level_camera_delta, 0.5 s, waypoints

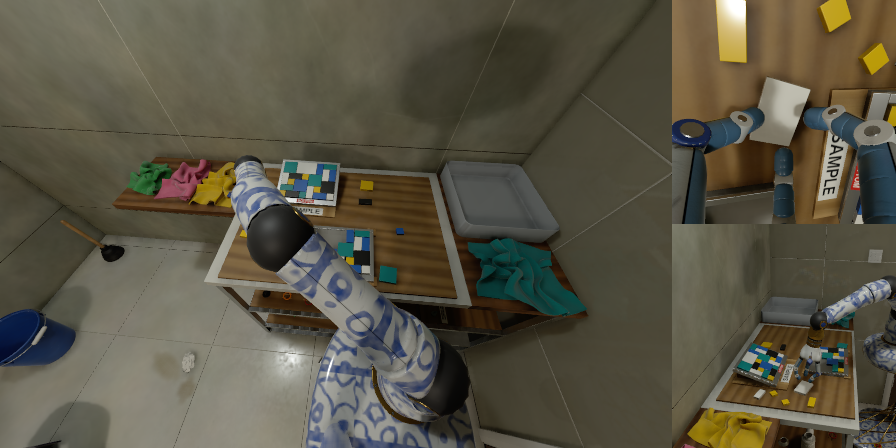R -239 619 502, -7 98 19, 56 -11 82, 39, tips 0 -28 147, 24 14 146, -24 14 147. Base. Head 6 53. Camera 702, 0 80 60, 100 0 0

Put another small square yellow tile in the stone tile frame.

R410517571531499515500t500500500i500500500m499500500 B500500500
